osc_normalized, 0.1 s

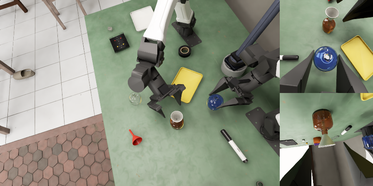R 358 75 103, -17 78 -60, -98 -21 0, 75. L 202 127 118, 70 -8 -71, -13 -99 -1, 54. Camera 471 314 789, -5 -47 -88, -89 42 -17

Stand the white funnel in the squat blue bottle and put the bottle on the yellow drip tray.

[-0.013, 0.058, -0.026, 0.000, 0.000, 0.000, -1.00, 0.000, 0.000, 0.000, 0.000, 0.000, 0.000, -0.32]
